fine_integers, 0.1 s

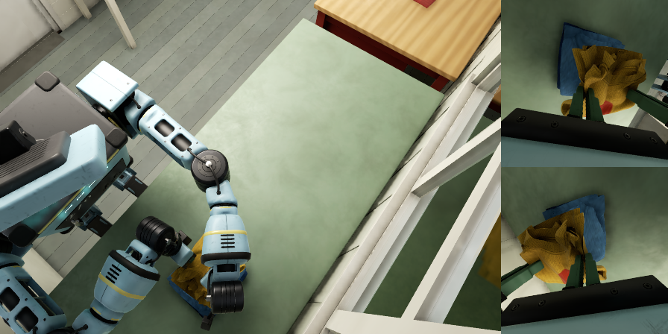R 435 25 167, 26 -1 -97, -96 7 -26, 6. L 551 21 166, -28 2 -96, -96 7 28, 7. Base. Camera 676 57 1180, -24 28 -93, 81 59 -3
43524,2527,16670,-20035,21540,-2693,627,55074,2096,16616,19968,-21457,-3137,702,0,0,0

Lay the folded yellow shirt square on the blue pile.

43737,2178,15182,-19944,21606,-2702,658,55284,1701,15152,19938,-21607,-3189,408,12,-15,0
